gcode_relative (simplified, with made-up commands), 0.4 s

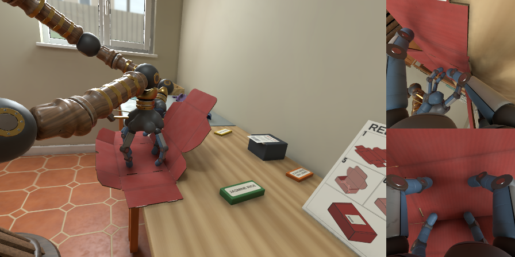R 603 -34 20, 0 0 -100, 76 65 0, 107, tips 0 -66 178, 65 -3 178, 1 61 177, -64 1 177. L 638 162 38, -43 -65 -63, 44 46 -77, 15, tips 0 0 178, 112 5 179, 0 -34 132, -99 1 177. Base. Camera 495 -755 380, 35 88 -31, 94 -34 10

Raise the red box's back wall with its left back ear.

T1 G91 G1 X0.2 Y-0.4 Z-2.4 A0.0 B0.0 C-0.1 S116.5
T1 M100 (thumb) 0.0 -1.2 -0.2
T1 M100 (index) 1.2 -0.6 0.1
T1 M100 (middle) 0.2 1.2 0.0
T1 M100 (ring) -1.1 -0.2 0.3
T2 G91 G1 X-17.4 Y0.7 Z2.4 A1.3 B0.6 C2.0 S14.4
T2 M100 (ring) 7.3 -2.5 2.7
